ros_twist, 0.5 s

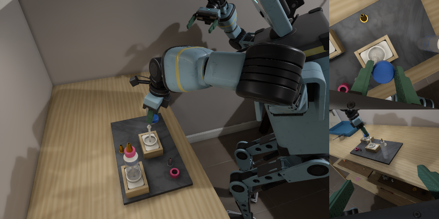R 471 -157 329, 19 88 -44, 98 -22 -1, 110. L 480 371 170, 23 -1 -97, 0 -100 1, 36. Camera 211 879 662, 31 -71 -63, -92 -39 -1

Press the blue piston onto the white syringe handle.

right_twist: {linear: {x: 0.000, y: 0.000, z: 0.000}, angular: {x: 0.00, y: 0.00, z: 0.00}}
right_gripper: {position: 0.110}
left_twist: {linear: {x: -0.010, y: 0.020, z: 0.003}, angular: {x: 0.01, y: -0.01, z: 0.10}}
left_gripper: {position: 0.024}
